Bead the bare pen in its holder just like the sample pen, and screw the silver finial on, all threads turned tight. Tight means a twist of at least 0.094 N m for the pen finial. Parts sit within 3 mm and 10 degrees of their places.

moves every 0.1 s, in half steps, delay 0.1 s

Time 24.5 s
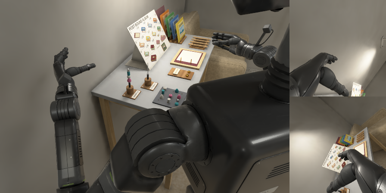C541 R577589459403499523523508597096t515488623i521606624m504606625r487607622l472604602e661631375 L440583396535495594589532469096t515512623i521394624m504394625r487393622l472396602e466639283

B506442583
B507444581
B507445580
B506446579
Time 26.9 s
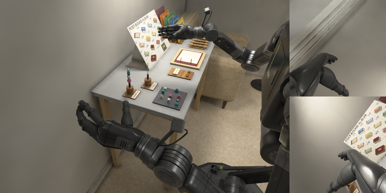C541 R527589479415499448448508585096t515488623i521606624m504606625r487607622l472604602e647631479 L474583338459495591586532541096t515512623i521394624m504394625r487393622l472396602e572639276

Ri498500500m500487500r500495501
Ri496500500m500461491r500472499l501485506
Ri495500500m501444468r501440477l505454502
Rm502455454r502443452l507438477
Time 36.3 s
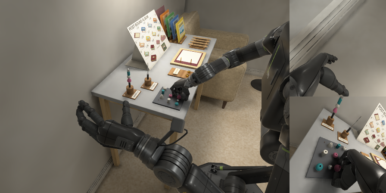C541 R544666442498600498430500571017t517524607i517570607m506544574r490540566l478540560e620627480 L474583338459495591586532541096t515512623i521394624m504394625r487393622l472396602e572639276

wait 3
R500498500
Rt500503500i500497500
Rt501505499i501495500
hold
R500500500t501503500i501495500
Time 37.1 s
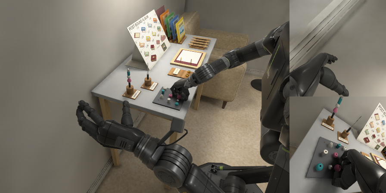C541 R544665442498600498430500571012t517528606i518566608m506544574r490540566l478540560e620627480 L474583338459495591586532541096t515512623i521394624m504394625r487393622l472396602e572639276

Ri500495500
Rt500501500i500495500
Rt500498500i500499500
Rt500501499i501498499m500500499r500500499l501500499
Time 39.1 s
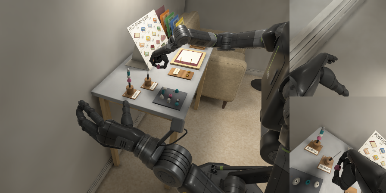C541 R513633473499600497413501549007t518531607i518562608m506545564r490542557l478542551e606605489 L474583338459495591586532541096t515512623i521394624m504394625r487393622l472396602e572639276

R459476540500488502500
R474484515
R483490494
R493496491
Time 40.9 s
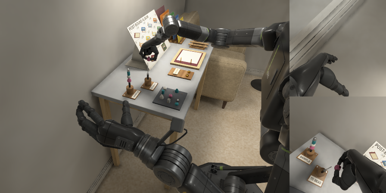C541 R503628476500600495410502543007t518531607i518562608m506545564r490542557l478542551e599602486 L474583338459495591586532541096t515512623i521394624m504394625r487393622l472396602e572639276

R495498478493500495500e487492496
R496502488
R499506496498500500500
R502508500
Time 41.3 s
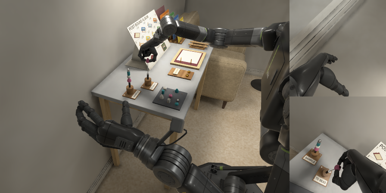C541 R502628473502600492410505543007t518531607i518562608m506545564r490542557l478542551e597602486 L474583338459495591586531541096t515512623i521394624m504394625r487393622l472396602e572639276

R502508500
R502508500
R502506500
R502502502
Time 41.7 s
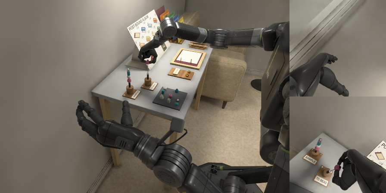C541 R502630473502600492410505543007t518531607i518562608m506545564r490542557l478542551e598603485 L474583338459495591586532541096t515512623i521394624m504394625r487393622l472396602e572639276

R502500502
hold
hold
R502510500
R502524500
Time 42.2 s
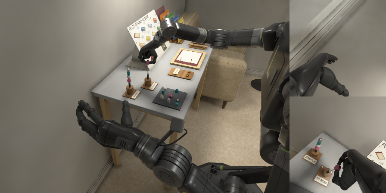C541 R502631473502600492410505543007t518531607i518562608m506545564r490542557l478542551e598603485 L474583338459495591586532541096t515512623i521394624m504394625r487393622l472396602e572639276

R502532500
R502534500
R502536502
R500534502
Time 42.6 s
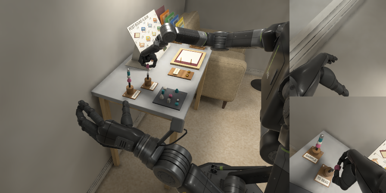C541 R502638473502600492410505542007t518531607i518562608m506545564r490542557l478542551e599607484 L474583338459495591586532541096t515512623i521394624m504394625r487393622l472396602e572639276

R502530500
R502524500
R502520500
R502514500
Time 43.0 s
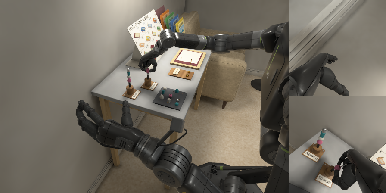C541 R502645473502600492410505543007t518531607i518562608m506545564r490542557l478542551e600609484 L474583338459495591586532541096t515512623i521394624m504394625r487393622l472396602e572639276

hold
hold
Rt500503499
Rt500500503i499500505r500501500
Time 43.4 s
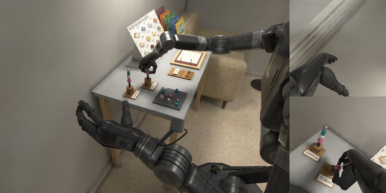C541 R502646473502600492410505542007t518531607i518562608m506545564r490542557l478542551e600610483 L474583338459495591586532541096t515512623i521394624m504394625r487393622l472396602e572639276

Rt501490512i497514515m500499503r500500501l500499501
R500500502t499473517i496534517m500499507r500499504l501498502
Rt498465513i499539508m500499509l501497504
Rt499472504m500500507r500499506l500499504
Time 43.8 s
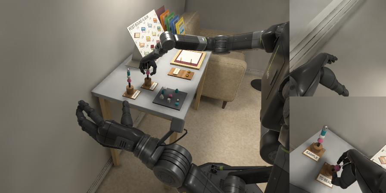C541 R502646473502600492410505543039t518512623i514588626m506543569r490541559l479540553e600610483 L474583338459495591586532541096t515512623i521394624m504394625r487393622l472396602e572639276

Rt498483498i501511497l500499503
Ri500504499r500499505
Rm500500501r500500502l501500502
Rr500500502
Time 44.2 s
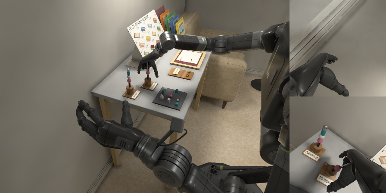C541 R502646473502600492410505543071t515489623i515606623m506544574r490540565l478539557e600610483 L474583338459495591586532541096t515512623i521394624m504394625r487393622l472396602e572639276

Rl500500502
R504498503t500508501i500497501l500500502
R510496517t500513502i500492502
R518496532t500516501i500489502
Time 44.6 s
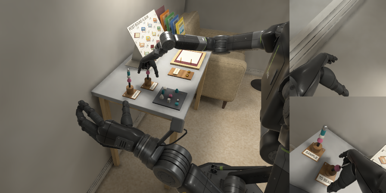C541 R503646475502600492410505542062t515495624i515602625m506543574r490540567l478539559e601610484 L474583338459495591586531541096t515512623i521394624m504394625r487393622l472396602e572639276

R528496531495504505500t500513500i500488500
R535496520487508510500t500511500i500489500
R540498501480512517500t500511500i500489500
R544500484476514521500t500514500i500488500
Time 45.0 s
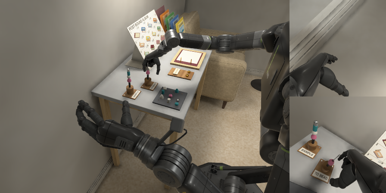C541 R509646478494598483412503547039t515511625i515587626m506543574r490540567l478539559e611612488 L474583338459495591586532541096t515512623i521394624m504394625r487393622l472396602e572639276

R545504476475516521500t500512500i500489500e574520513
R543506474475518521500t500509500i500489500
R543510474473518522500t500498500i500498500r500500499
R543514474473516522500t500503499i500493499m500500498r500500498l500500499
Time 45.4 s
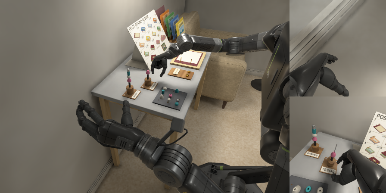C541 R518647472475591467419499558021t515523625i515574626m506543574r490540566l478539559e627617490 L474583338459495591586532541096t515512623i521394624m504394625r487393622l472396602e572639276

R541516477475516521500t500503500i500495500m499500500r500500499l501500500
R541520475475518521500m500500501
R539520475474516519500t500501500m500500501
R536520479478514517500t501507499i501493499m500500498r500500499l500500499
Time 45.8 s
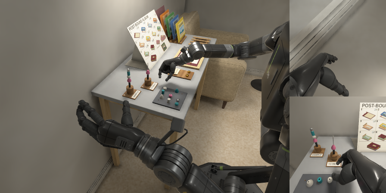C541 R527650466457578455427499568016t515525624i515570626m506543574r490540566l479539559e643622487 L474583338459495591586532541096t515512623i521394624m504394625r487393622l472396602e572639276

R526516485484510514500t500500499i500499500m500501500r500500501l500500501
R517510488489506509500t500499500m500500501l500500501
R507504495495504505500i499502500r500500501
R502502498
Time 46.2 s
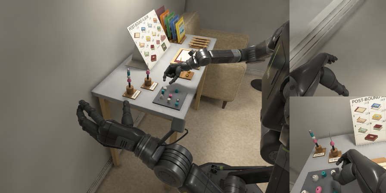C541 R531653464448570451431500572015t515526624i515568626m506543574r490540566l479539560e650625484 L474583338459495591586532541096t515512623i521394624m504394625r487393622l472396602e572639276

R500500500498500500500
hold
hold
R500500500
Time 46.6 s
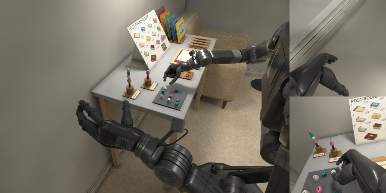C541 R531653464448569450431500573015t515526624i515568625m506543574r490540566l479539560e650625484 L474583338459495591586532541096t515512623i521394624m504394625r487393622l472396602e572639276

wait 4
R498500500
hold
R498500500
hold
hold
R494510497
R489520491
R485526490
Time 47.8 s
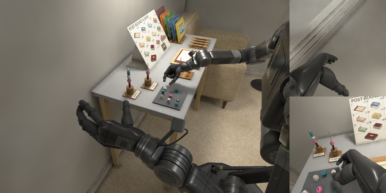C541 R530655463448569450431500572015t515526624i515568625m506543574r490540566l479539560e649627482 L474583338459495591586532541096t515512623i521394624m504394625r487393622l472396602e572639276

R485526490502502500500
R489520493
R495518495
R498514496
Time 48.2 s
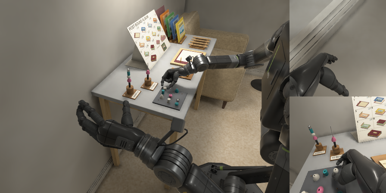C541 R527660461448570451432500573015t515526624i515568625m506543574r490540566l479539560e647631479 L474583338459495591586532541096t515512623i521394624m504394625r487393622l472396602e572639276

R498512498
R498508500
hold
hold
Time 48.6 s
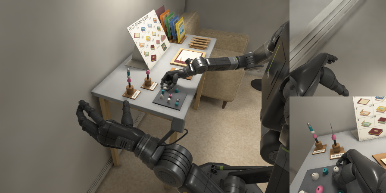C541 R526662461448570451432500573015t516526624i515568625m506543575r490540566l479539560e647632478 L474583338459495591586532541096t515512623i521394624m504394625r487393622l472396602e572639276

hold
Rt499499500
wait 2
Rt499504500i500496500
hold
Ri500495500
Rt499504500i500495500
Rt499504500i500495500
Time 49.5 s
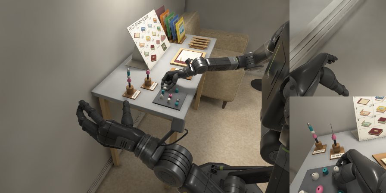C541 R526662460448570451432500573010t516529624i515564625m506543574r490540566l479539560e647632478 L474583338459495591586532541096t515512623i521394624m504394625r487393622l472396602e572639276

Rt499504500i500495500
Rt499499500i500495500
Rt499503499i500496499m500500499r500500499l500500499
Rt500507498i501493498m500500497r500500497l500500497
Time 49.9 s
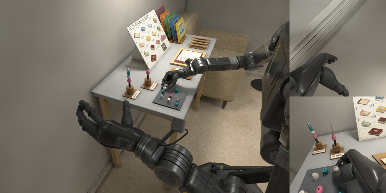C541 R526662461448570451432500573007t516530625i515561626m506543574r490540566l479539560e647632478 L474583338459495591586532541096t515512623i521394624m504394625r487393622l472396602e572639276

Rt500508498i501495498
R500498502t500509498i501494498m500500497r500500497l501500497
R500490502m500500497r500500497
R498480500t500507499m500500497r500500497l501501498
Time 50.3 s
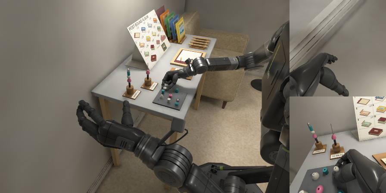C541 R527662461448570451432500573006t516531624i516560626m506543571r490540563l479539556e647631479 L474583338459495591586532541096t515512623i521394624m504394625r487393622l472396602e572639276

R498472500t500505499i500495499m500500497r500501498
R497460504l500501499e494482519
R491446511t501506499i501495499
R483434522
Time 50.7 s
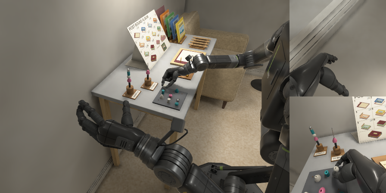C541 R526654461448570451432500573006t515531625i515560626m506544568r490541560l479540554e645628482 L474583338459495591586532541096t515512623i521394624m504394625r487393622l472396602e572639276

R472430532
R461426543
R458426548
R458430548
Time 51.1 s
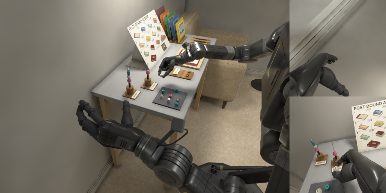C541 R519639469448570451432500573006t516531625i516560626m506544568r490541560l479540554e636622488 L474583338459495591586532541096t515512623i521394624m504394625r487393622l472396602e572639276

R460436547
R463446541
R470460530
R476474515
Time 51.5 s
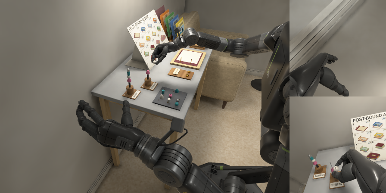C541 R511626478448570451432500573006t516531625i516560626m506544568r490541560l479540554e627616490 L474583338459495591586532541096t515512623i521394624m504394625r487393622l472396602e572639276

R482486500
R487492494
R493496495
hold
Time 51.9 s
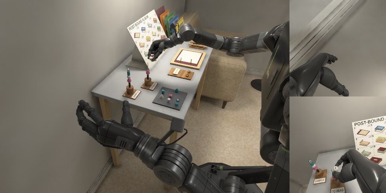C541 R507624478448570451432500573006t516531625i516560626m506544568r490541560l479540554e624616489 L474583338459495591586532541096t515512623i521394624m504394625r487393622l472396602e572639276

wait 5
R502498500
hold
hold
hold
R493500493
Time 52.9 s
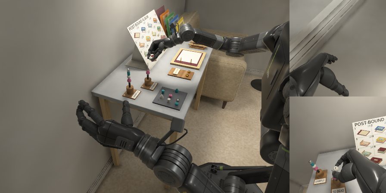C541 R507623478448570451432500573006t516531625i516560626m506544568r490541560l479540554e624616489 L474583338459495591586532541096t515512623i521394624m504394625r487393622l472396602e572639276

R486500486
R482500482
R484500484e483500496
R491504489
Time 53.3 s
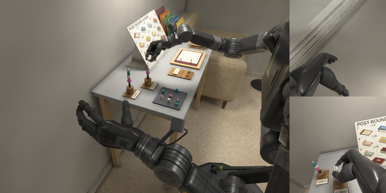C541 R503624475448570451432500573006t516531625i516560626m506544568r490541560l479540554e620617488 L474583338459495591586532541096t515512623i521394624m504394625r487393622l472396602e572639276

R498508496
R500508500
R500508500
R500508500
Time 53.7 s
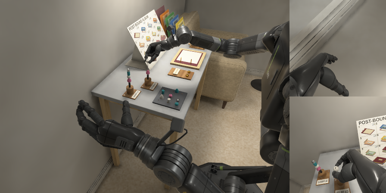C541 R503626474448570451432500573006t516531625i516560626m506544568r490541560l479540554e620617488 L474583338459495591586532541096t515512623i521394624m504394625r487393622l472396602e572639276

R502508500
hold
hold
hold
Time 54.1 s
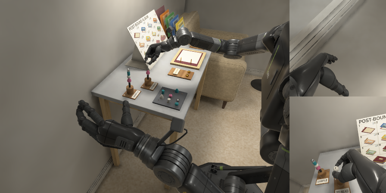C541 R503627474448570451432500573006t516531625i516560626m506544568r490541560l479540554e620618487 L474583338459495591586532541096t515512623i521394624m504394625r487393622l472396602e572639276

hold
R500514500
R500532500
R500540500
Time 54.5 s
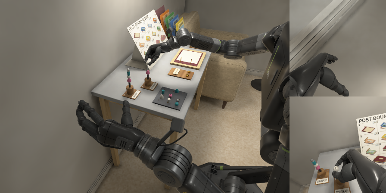C541 R503630474448570451432500573006t516531625i516560626m506544568r490541560l479540554e621619487 L474583338459495591586532541096t515512623i521394624m504394625r487393622l472396602e572639276

R500538500
R500530500
R500518500
R502508500
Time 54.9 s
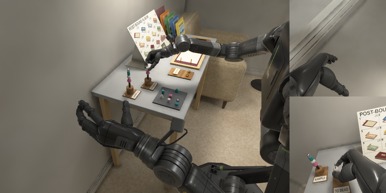C541 R503637474448570451432500573006t516531625i516560626m506544568r490541560l479540554e622622485 L474583338459495591586532541096t515512623i521394624m504394625r487393622l472396602e572639276

hold
hold
Rt502506498
Ri500496498
